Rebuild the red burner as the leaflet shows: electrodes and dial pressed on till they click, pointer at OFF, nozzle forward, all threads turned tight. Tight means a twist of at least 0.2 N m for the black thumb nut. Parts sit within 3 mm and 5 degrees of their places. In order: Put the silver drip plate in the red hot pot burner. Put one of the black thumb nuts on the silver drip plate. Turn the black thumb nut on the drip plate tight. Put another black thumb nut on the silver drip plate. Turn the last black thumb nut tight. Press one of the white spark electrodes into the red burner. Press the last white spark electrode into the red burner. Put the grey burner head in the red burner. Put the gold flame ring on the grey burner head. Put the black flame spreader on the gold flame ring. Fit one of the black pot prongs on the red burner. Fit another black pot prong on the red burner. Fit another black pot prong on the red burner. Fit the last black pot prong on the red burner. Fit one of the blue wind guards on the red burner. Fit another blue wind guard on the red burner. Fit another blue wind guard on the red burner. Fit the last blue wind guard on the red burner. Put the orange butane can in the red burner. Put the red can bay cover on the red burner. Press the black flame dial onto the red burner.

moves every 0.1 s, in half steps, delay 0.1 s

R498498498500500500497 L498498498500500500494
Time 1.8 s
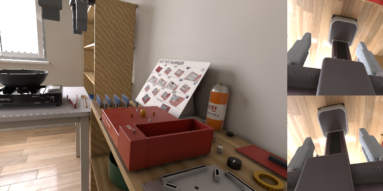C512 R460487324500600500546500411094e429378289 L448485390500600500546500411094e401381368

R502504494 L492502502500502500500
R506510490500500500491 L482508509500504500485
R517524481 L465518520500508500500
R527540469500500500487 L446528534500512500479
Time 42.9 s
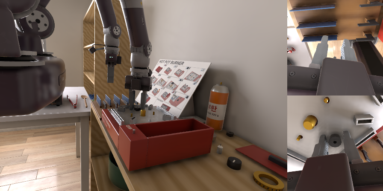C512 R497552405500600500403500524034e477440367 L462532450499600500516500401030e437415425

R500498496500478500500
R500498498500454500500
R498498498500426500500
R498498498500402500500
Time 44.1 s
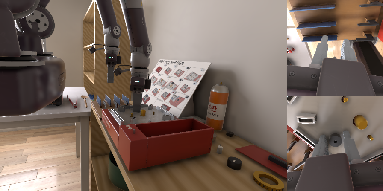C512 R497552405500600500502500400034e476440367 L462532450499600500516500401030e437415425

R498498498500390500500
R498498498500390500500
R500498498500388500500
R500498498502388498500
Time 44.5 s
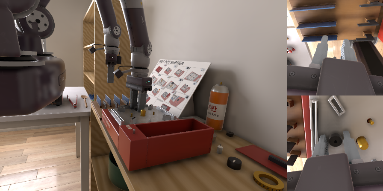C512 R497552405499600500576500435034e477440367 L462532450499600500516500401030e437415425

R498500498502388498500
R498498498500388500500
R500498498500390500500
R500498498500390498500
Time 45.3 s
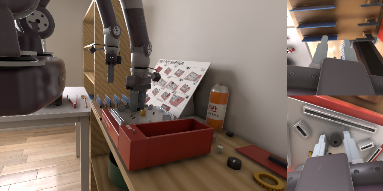C512 R497552405499600500553501584034e477441367 L462532450499600500516500401030e437415425

R500498498500388498500
R498498498500392500500
R498498498500416500500
R500498496502442500494
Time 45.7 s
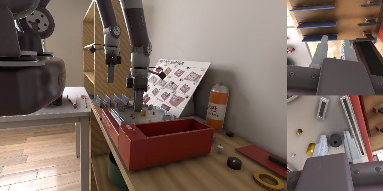C512 R497552405499600500473500596034e476440367 L462532450499600500516500401030e437415425

R500498496502470500500
R498498498500490500494
R498500498
R498500498500504500494
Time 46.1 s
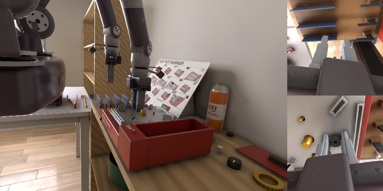C512 R497552405499600500447500585025e477440367 L462532450499600500516500401030e437415425

R498500498500524500500
R498500498500546500500
R498500498500574500500
R498500498500598500500
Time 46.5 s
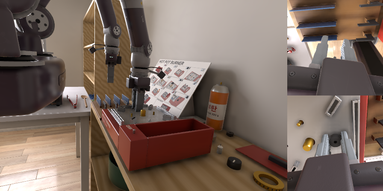C512 R497552405499600500463500593025e477440367 L462532450499600500516500401030e437415425

R498500498500610500500
R498500498500612502500
R498500498500612502500
R498500498500612502500
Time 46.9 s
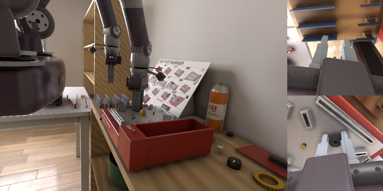C512 R497552405500600500541500591025e476440367 L462532450499600500516500401030e437415425

R498500498500612502500
R498500498500610502500
R498500496500610502500
R498500496500612502500
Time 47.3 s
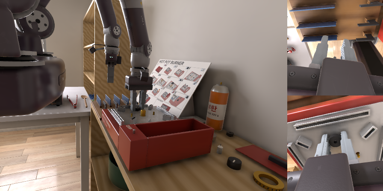C512 R497552405500600500596500530025e476440367 L462532450499600500516500401030e437415425

R498500496500612502500
R498500498500612502500
R498500498500612502500
R498500498500612502500
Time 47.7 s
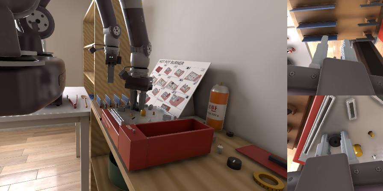C512 R497552405501600500585500447025e476440367 L462532451499600500516500401030e437415425

R498500498502612502500
R498500498502612502500
R498500498502612502500
R498500498502612502500
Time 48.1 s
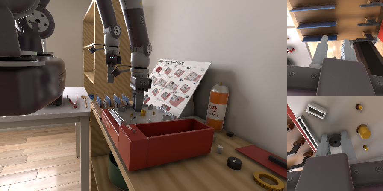C512 R497553405500600500516500401025e476441367 L462532450499600500516500401030e437415425

R498500498502610502500
R498500498500610500500
R498500498500612500500
R498500498500612500500
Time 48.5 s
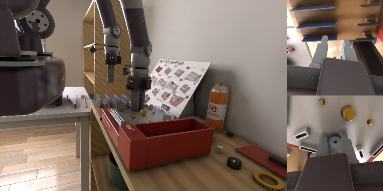C512 R497553405500600500436500423025e476441367 L462532450499600500516500401030e437415425

R498500498500612502500
R498500498502608502500
R498500498500586500500
R498500498500558500500
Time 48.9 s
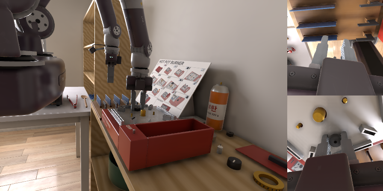C512 R497553405500600500400500496025e477441367 L462532450499600500516500401030e437415425

R498500498500530500500
hold
hold
R498500498500500500510
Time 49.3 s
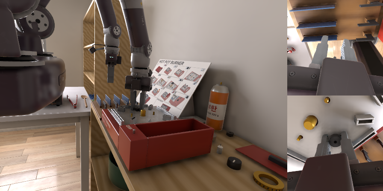C512 R497553405500600500403500524025e476441367 L462532450499600500516500401030e437415425

R498500498500500500509
hold
hold
R500496498500496500500
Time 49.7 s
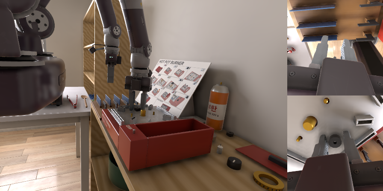C512 R497553405500600500403500524034e476441367 L462532450499600500516500401030e437415425

R500496498500478500500
R500498498502454500500
R498498498502424500500
R498498498500400500500
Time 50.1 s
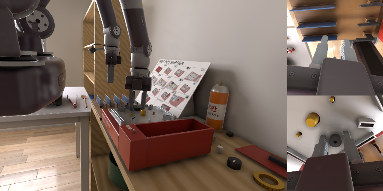C512 R497553405499600500400499507034e476441367 L462532450499600500516500401030e437415425

R500498498500388498500
R500498498502386498500
R498498498500388500500
R498498498500388500500
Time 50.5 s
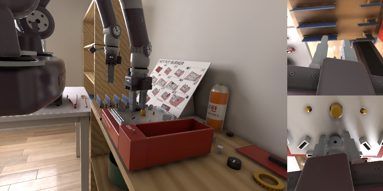C512 R497553405500600500427500432034e476441367 L462532450499600500516500401030e437415425

R500500498500386500500
R500500496500386500500
R500498498500388500500
R498498498500388500500
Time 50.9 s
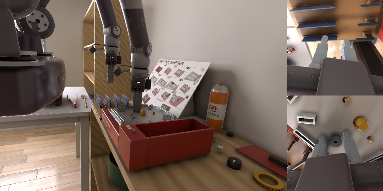C512 R497553405499600500504500400034e476441367 L462532450499600500516500401030e437415425

R498498498500388498500
R498498498502388498500
R498498496500386500500
R500498496500386500500
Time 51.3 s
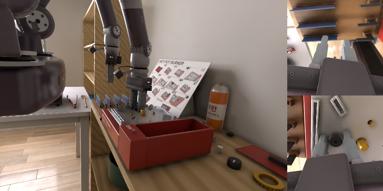C512 R497553406500600500578500438034e476441367 L462532450499600500516500401030e437415425

R500498498500388500500
R500498498500388498500e504496506 Le498500500
R498498498500386498500
R498500498500386500500
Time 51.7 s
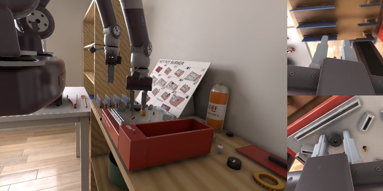C512 R497553405500600500598500520034e477440367 L462532450499600500516500401030e437415425

R500500498500388500500
R500498498502392500500
R498498498502414500500
R498498496500440498494
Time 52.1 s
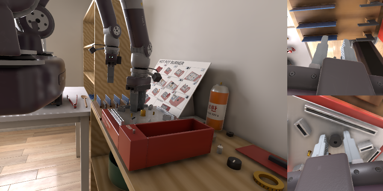C512 R497553405499600500550500587034e477440367 L462532450499600500516500401030e437415425

R500498498500470498500
R500498498500492500494
hold
R500498498500504500494
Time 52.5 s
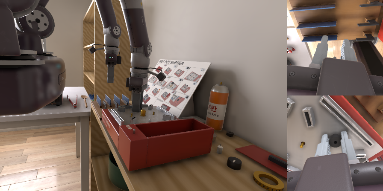C512 R497553405500600500524500597025e477440367 L462532450499600500516500401030e437415425

R500498498500522500500
R500498498500544500500
R498498498500574500500
R498498496500600500500
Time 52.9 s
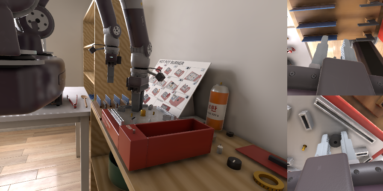C512 R497553405500600500540500592025e477440367 L462532450499600500516500401030e437415425

R498498496500610500500
R498498496500612500500
R498498496500612502500
R498498496500612502500
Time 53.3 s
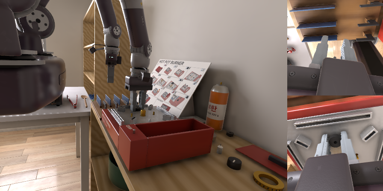C512 R497553406500600500594500535025e477440367 L462532451499600500516500401030e437415425

R498498496500612502500
R498498496500612502500
R498498496500612502500
R498498496500612502500
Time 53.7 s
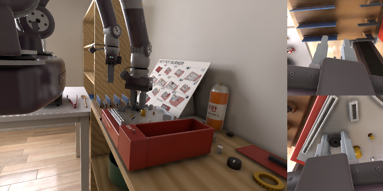C512 R497553406500600500588500452025e477440367 L462532451499600500516500401030e437415425

R496498496500612502500
R496498496500612502500
R496498498502612502500
R496498498502612502500
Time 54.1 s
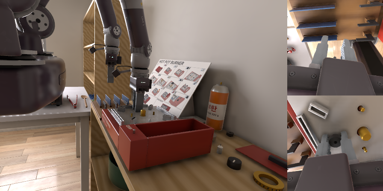C512 R497553405500600500521500402025e477440367 L462532450499600500516500401030e437415425

R496498498500614502500
R498498498500614502500
R500498496500612500504
R500498496500608500500
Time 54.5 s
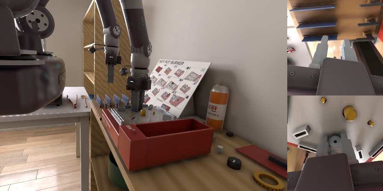C512 R497553406499600500440500420024e477441367 L462532451499600500516500401030e437415425

R498498496500588500500
R498498496500562500500
R498498496500534500504
hold
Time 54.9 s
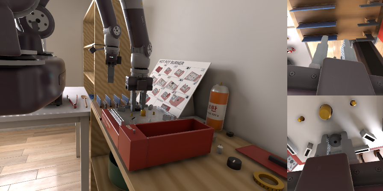C512 R497553405500600500404500472026e477440367 L462532450499600500516500401030e437415425

R498498498
hold
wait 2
R498498498500502500511
hold
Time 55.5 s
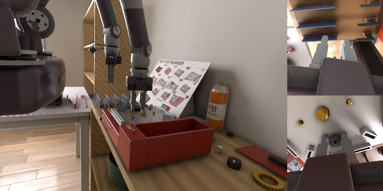C512 R497553405500600500403500477025e477440367 L462532450499600500516500401030e437415425

R498498498500500500500
hold
R500492498
R500478498
